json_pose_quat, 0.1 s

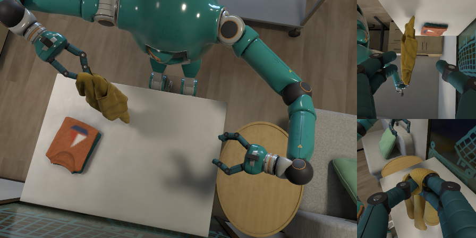R 379 -192 471, 42 79 -45, 88 -47 1, 0, tips 0 -6 144, 12 4 148, -12 1 147. L 521 251 356, -15 -85 -51, 99 -17 -1, 60, tips 0 39 145, 12 -38 146, -12 -38 146. Base. Camera 615 136 1179, -20 -4 -98, -17 99 -1
{"right": {"position": [0.379, -0.192, 0.471], "rotation": [0.266, -0.728, -0.443, -0.450], "gripper": 0.000, "thumb": [0.000, -0.006, 0.144], "index": [0.012, 0.004, 0.148], "middle": [-0.012, 0.001, 0.147]}, "left": {"position": [0.521, 0.251, 0.356], "rotation": [0.317, 0.662, 0.562, -0.381], "gripper": 0.060, "thumb": [0.000, 0.039, 0.145], "index": [0.012, -0.038, 0.146], "middle": [-0.012, -0.038, 0.146]}, "base": [0.000, 0.000, 0.000]}

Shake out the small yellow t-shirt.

{"right": {"position": [0.380, -0.192, 0.471], "rotation": [0.266, -0.728, -0.443, -0.451], "gripper": 0.001, "thumb": [0.000, 0.024, 0.124], "index": [0.012, -0.024, 0.130], "middle": [-0.012, -0.025, 0.131]}, "left": {"gripper": 0.061}}
